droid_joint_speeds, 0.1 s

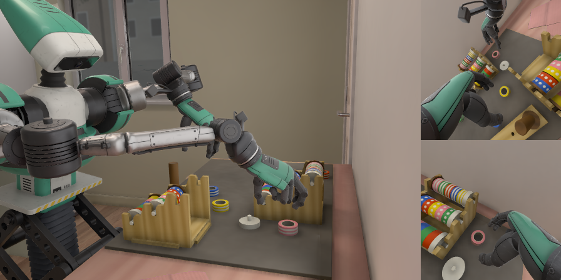R joints 93 18 -84 62 -102 51 -139, 683 21 949, -7 35 -94, 98 19 -1, 64, tips 15 8 124, 24 86 125, 6 86 125, -10 40 66, -21 39 60. L joints 116 50 -90 126 77 -89 70, 436 114 1032, -11 10 -99, -99 6 12, 64, tips 15 -7 124, 24 -86 126, 7 -86 126, -10 -40 66, -22 -39 59. Torso joints 226. Base. Camera 878 -763 1260, -41 89 -20, 91 41 -4

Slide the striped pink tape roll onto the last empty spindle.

[-0.26, -0.40, 0.10, -0.68, 0.22, -0.28, -0.50, 0.33, 0.000, 0.000, 0.000, 0.000, 0.000, 0.000, 0.000, 0.000, 0.000, 0.000, 0.000, 0.000, 0.000, 0.000, 0.000, 0.01, 1.12, -0.04, 0.21, 0.13, 0.66, -0.92, 0.33, 0.000, 0.000, 0.000, 0.000, 0.000, 0.000, 0.000, 0.000, 0.000, 0.000, 0.000, 0.000, 0.000, 0.000, 0.000, 0.010, 0.000, 0.000, 0.00]
